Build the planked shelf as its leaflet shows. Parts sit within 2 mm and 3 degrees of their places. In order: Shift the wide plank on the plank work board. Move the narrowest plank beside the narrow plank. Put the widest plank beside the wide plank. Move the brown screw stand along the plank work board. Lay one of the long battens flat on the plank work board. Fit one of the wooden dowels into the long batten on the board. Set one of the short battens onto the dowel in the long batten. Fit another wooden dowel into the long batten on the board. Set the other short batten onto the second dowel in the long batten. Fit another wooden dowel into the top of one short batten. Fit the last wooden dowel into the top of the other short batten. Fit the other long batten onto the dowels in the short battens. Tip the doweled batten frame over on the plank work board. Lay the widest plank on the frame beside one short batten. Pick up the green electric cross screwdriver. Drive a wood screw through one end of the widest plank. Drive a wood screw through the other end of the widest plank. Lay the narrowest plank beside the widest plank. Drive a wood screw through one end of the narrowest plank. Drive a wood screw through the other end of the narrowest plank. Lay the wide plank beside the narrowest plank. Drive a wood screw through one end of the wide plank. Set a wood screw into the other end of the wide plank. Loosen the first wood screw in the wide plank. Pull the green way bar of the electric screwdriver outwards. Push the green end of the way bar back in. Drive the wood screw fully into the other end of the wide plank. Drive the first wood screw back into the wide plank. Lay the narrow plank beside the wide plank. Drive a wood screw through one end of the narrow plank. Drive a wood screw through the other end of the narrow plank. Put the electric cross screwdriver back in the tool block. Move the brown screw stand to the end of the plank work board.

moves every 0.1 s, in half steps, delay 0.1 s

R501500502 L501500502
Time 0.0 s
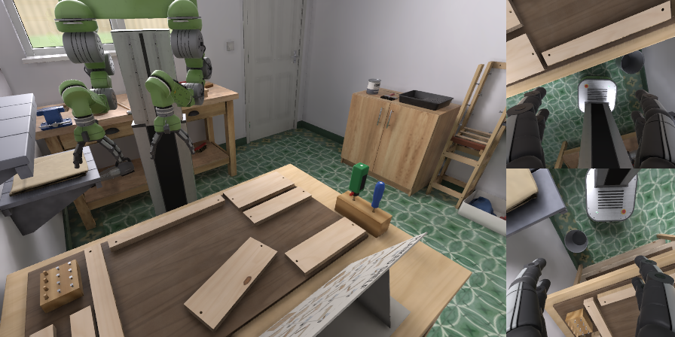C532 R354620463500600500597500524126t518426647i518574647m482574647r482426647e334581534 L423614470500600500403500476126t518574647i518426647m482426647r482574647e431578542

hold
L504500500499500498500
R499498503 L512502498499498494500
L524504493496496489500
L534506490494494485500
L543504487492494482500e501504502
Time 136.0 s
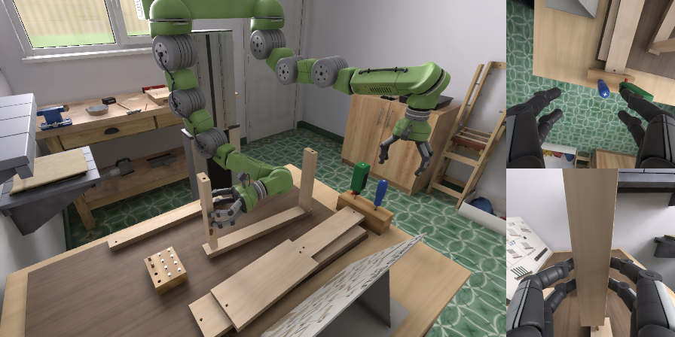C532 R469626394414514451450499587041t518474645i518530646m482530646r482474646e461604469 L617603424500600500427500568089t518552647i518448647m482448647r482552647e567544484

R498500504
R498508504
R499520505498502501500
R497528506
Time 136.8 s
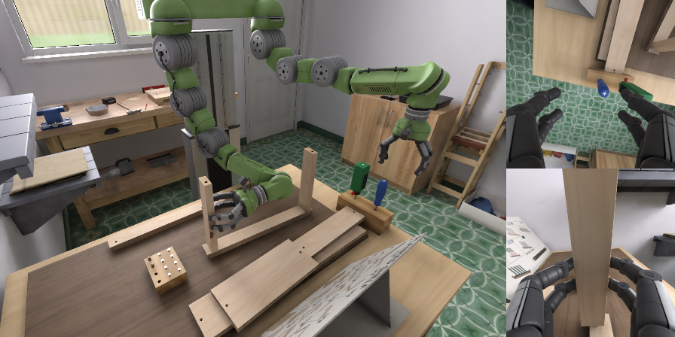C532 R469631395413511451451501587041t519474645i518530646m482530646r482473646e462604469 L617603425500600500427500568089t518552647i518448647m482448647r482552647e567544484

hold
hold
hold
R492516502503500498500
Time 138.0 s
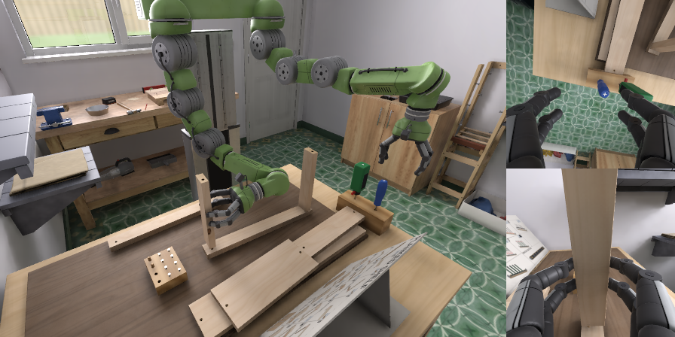C532 R467630399414513451451500587041t518474645i518530646m482530646r482474646e458606472 L617603424500600500427500568089t518552647i518448647m482448647r482552647e566544484

hold
hold
hold
R497504502
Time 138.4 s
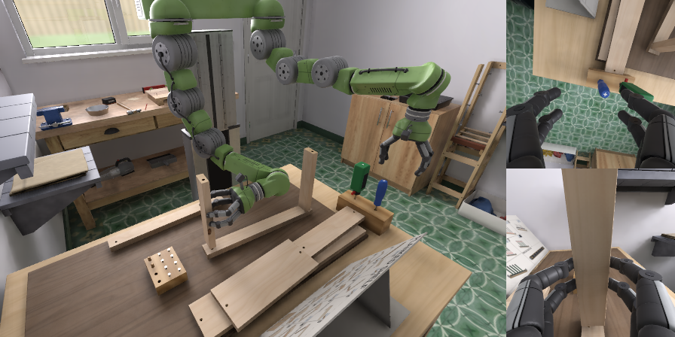C532 R467630398414512451451499587041t518474645i518530646m482530646r482474646e458606472 L617603424500600500427500568089t518552647i518448647m482448647r482552647e567544484

R498510501
R498514501
R497514502
R497510502
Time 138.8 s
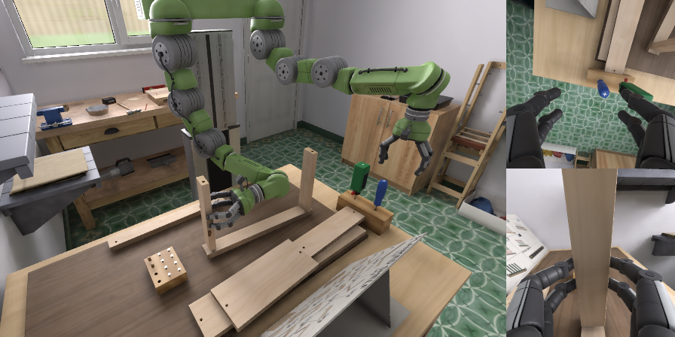C532 R467632398414512451451500587041t518474645i518530646m482530646r482474646e459605471 L617603424500600500427500568089t518552647i518448647m482448647r482552647e567544484

hold
R497504502502500499500
hold
hold
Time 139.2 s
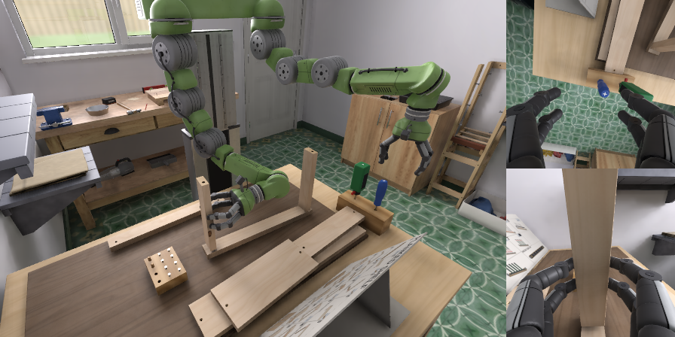C532 R467633398414513451451500587041t518474645i518530646m482530646r482473646e459605471 L617603425500600500427500568089t518552647i518448647m482448647r482552647e567544484

R494516501
R493528504
R491536505
R490538503
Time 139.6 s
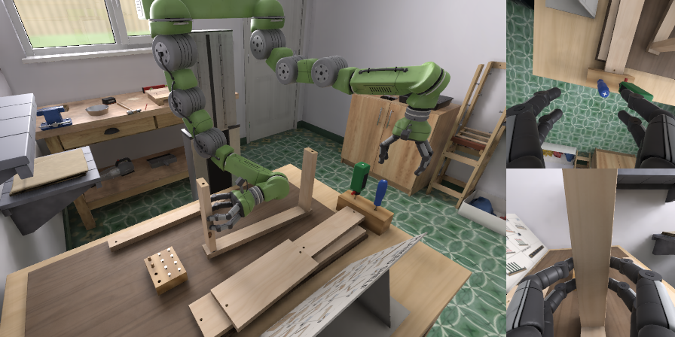C532 R467634398414512451451500587041t519474645i518530646m482530646r482473646e459605471 L617603425500600500427500568089t518552647i518448647m482448647r482552647e567544484

R490534503
hold
hold
R495516503502500499500t499534484i500453476m500452475r500546475
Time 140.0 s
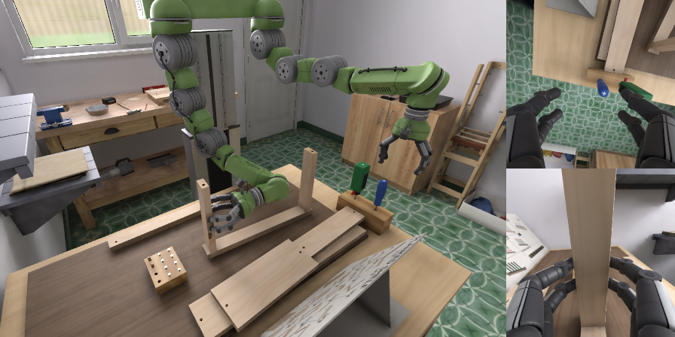C532 R467635398414511451451501587041t519473645i518530646m482530646r482473646e460605470 L617603425500600500427501568089t518552647i518448647m482448647r482552647e567544484

R498502504500500500500t500512496i500482495m500481495r500518495
R497500502t500499500i500500501m500500501r500500501
Rt500499500i500501500m500501500r500499500
R498500504t500499500i500501500m500501500r500499500
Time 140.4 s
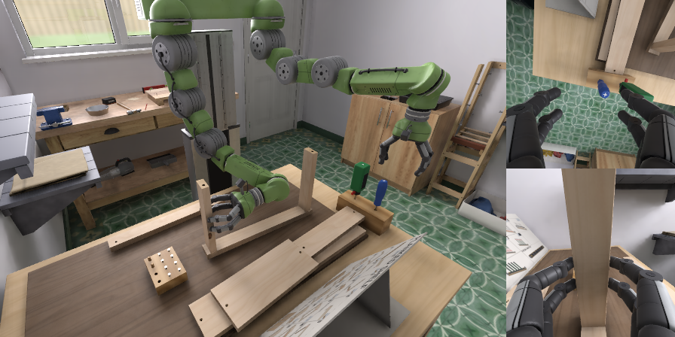C532 R467635398414511451451500587045t519471646i518532646m482532647r482472646e460605471 L617603424500600500427500568089t518552647i518448647m482448647r482552647e567544484

Rt500498500i500501500m500501500r500499500
Rt500495500i500504500m500504500r500494500
Rt500489501i500508500m500508500r500488500
Rt500491501i500506500m500506500
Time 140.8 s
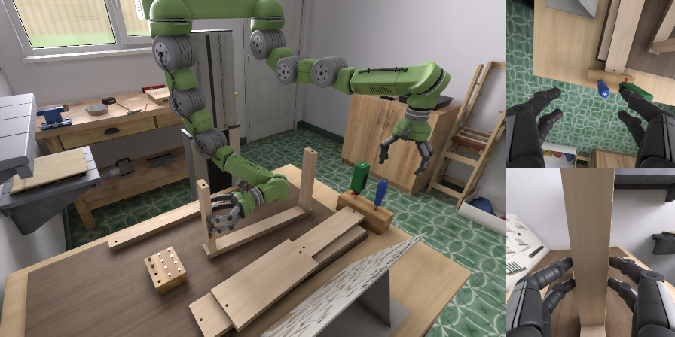C532 R467635399414511451451501587052t519467646i518535646m482535647r482467646e460605471 L617603424500600500427500568089t518552647i518448647m482448647r482552647e567544484

Rr500494500
R505498504t499506500i500495500m500495500r500506500
R522496515t499512500i500489500m500489500r500512500
R541488523500500496500t500512500i500488500m500488500r500512500
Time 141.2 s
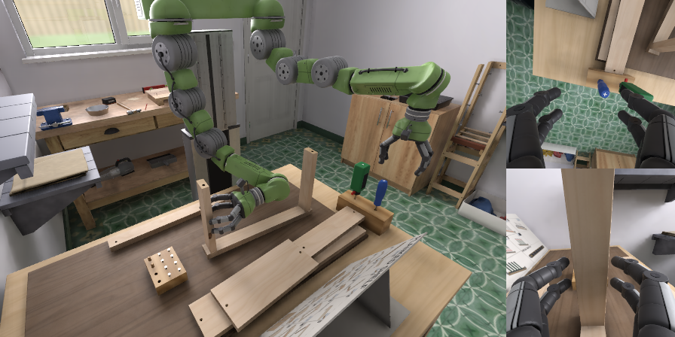C532 R468635399414511451451501587057t519464647i518537646m482537647r482463647e460605471 L617603424500600500427500568089t518552647i518448647m482448647r482552647e567544484

R553472516503500482500t500512500i500488500m500488500r500512500
R556452498509500467500t500512500i500488500m500488500r500512500
R548428471514504455500t500505500i500495500m500495500r500505500
R538408446515506450500t500512496i500483495m500483495r500517495
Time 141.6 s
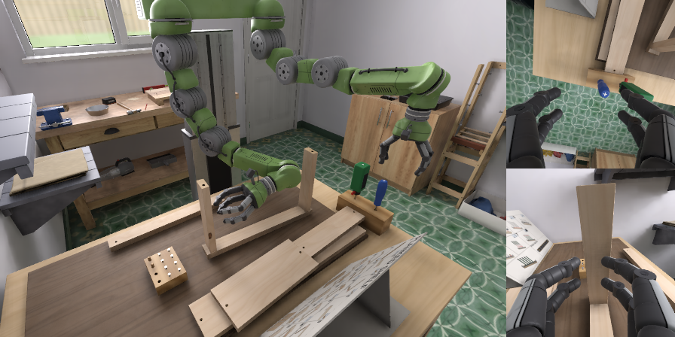C532 R479629400417526451451505587026t518480647i518522647m482522647r482478647e464603471 L617603424500600500427500568089t518552647i518448647m482448647r482552647e567544484

R528398429516510447500t500503500i500498500m500498500r500502500
R518398423517514444500t500506499i500492498m500492498r500508498
R503406420516518440500t500519491i500474487m500474487r500526487
R487418420516520436500t500503499i500495499m500495499r500505499
